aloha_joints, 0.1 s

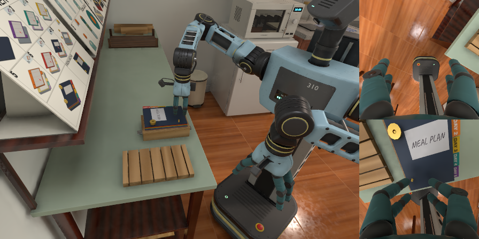R joints -28 111 32 119 -73 83 -8, 401 -321 927, 0 0 -100, -69 -73 0, 35, tips 19 -25 131, 19 26 131, -19 25 131, -19 -26 131. L joints 99 30 -82 87 -83 103 -32, 501 114 981, 0 0 -100, 0 -100 0, 112, tips 19 66 131, 19 -66 131, -19 -66 131, -19 66 131. Torso joints 602. Base. Camera 900 213 1449, -53 -57 -62, -76 65 6
[1.721, 0.528, -1.426, 1.517, -1.451, 1.797, -0.559, 1.00, 0.019, 0.066, 0.131, 0.019, -0.066, 0.131, -0.019, -0.066, 0.131, -0.019, 0.066, 0.131, -0.489, 1.935, 0.554, 2.078, -1.273, 1.447, -0.139, 0.31, 0.019, -0.025, 0.131, 0.019, 0.026, 0.131, -0.019, 0.025, 0.131, -0.019, -0.026, 0.131, 0.602, 0.000, 0.000, 0.000]

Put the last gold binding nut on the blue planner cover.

[1.721, 0.528, -1.426, 1.517, -1.451, 1.797, -0.559, 1.00, 0.019, 0.066, 0.131, 0.019, -0.066, 0.131, -0.019, -0.066, 0.131, -0.019, 0.066, 0.131, -0.452, 1.878, 0.536, 2.100, -1.319, 1.478, -0.206, 0.32, 0.019, -0.027, 0.131, 0.019, 0.027, 0.131, -0.019, 0.027, 0.131, -0.019, -0.027, 0.131, 0.602, 0.000, 0.000, 0.000]
